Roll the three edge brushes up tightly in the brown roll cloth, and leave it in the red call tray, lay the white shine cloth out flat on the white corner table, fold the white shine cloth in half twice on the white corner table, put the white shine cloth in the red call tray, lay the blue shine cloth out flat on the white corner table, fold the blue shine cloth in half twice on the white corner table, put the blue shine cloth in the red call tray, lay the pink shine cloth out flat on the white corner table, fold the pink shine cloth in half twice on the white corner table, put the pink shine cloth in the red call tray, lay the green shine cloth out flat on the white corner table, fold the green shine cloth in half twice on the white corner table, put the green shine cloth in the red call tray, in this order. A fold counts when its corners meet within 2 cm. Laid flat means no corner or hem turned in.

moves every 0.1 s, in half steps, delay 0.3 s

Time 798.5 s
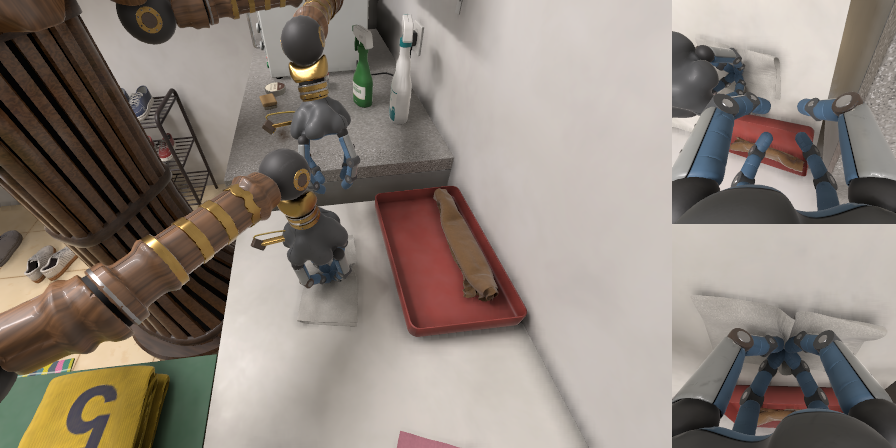C547 R493643344520598499562488578003t500487674i512502673m500510673r492499672e408568268 L495613388515594469425531558060t500540678i540500679m500461679r461500679e485541514

Rt500502499m500496499
Rt500504498i494499497m500494497r504501498
Rt500503499i495499498m500495498r503501499
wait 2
Rt500505497i491499495m500492495r507501496
Rt500507496i488499494m500489494r510501495
Rt500506497i490499495m500491495r507501496
R498498500t500503499i494499497m500495498r503501499
R498496500t500504498i493499496m500494497r504501498
R498494500i494499496m500495497r504501498
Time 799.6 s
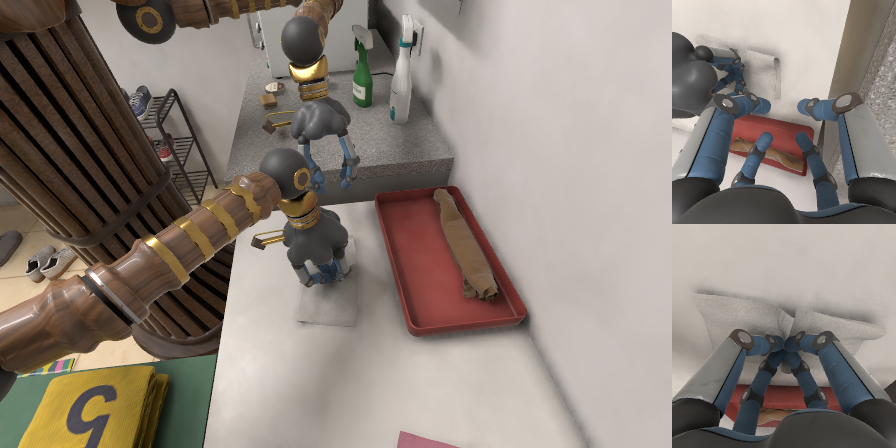C547 R493643344520598499562489578004t500487676i512501675m500510674r492499673e408568268 L495613388515594469425531558060t500540678i540500679m500461679r461500679e485541514

R498490500m500494497
R498486500
R498480500e508484503
R498476500
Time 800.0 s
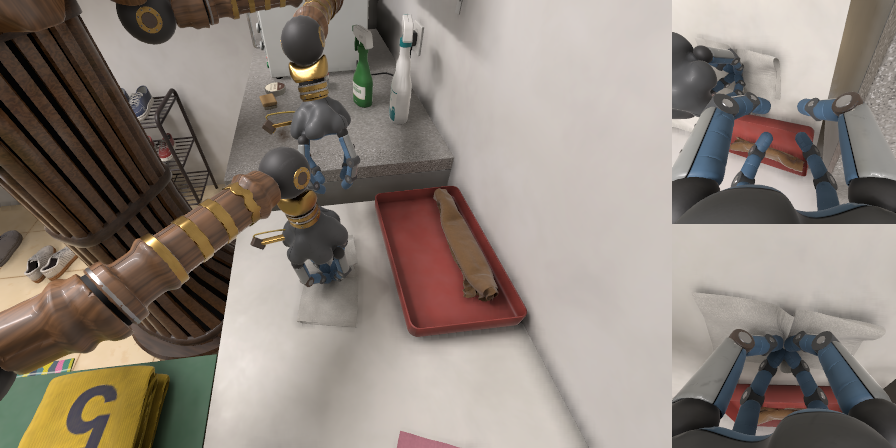C547 R493642344520598499562488578006t500486676i512501675m500511675r491499674e408567268 L495613388515594469425531558060t500540678i540500679m500461679r461500679e485541514

R498472502i493499497
R498474500
R498478500
R498484500i493499496
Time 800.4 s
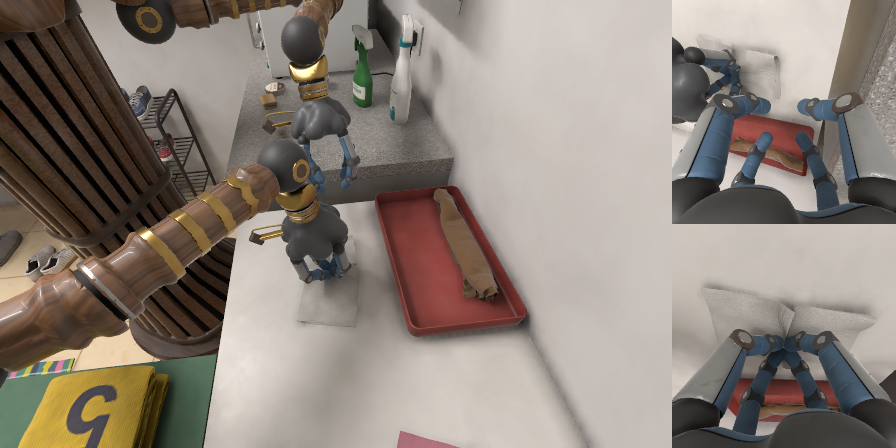C547 R493638344520598499562488578006t500486676i512501675m500511675r491499674e409564268 L495613388515594469425531558060t500540678i540500679m500461679r461500679e485541514

hold
R500496500
hold
R498498500
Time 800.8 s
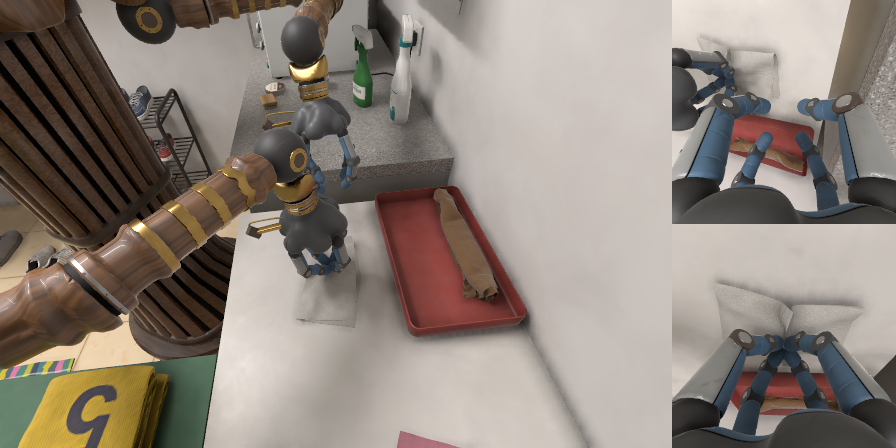C547 R493634344520598499562488578006t500486676i512501676m500511675r491499674e409562267 L495613388515594469425531558060t500540678i540500679m500461679r461500679e485541514

hold
hold
R498502500
R498508500
R498512500
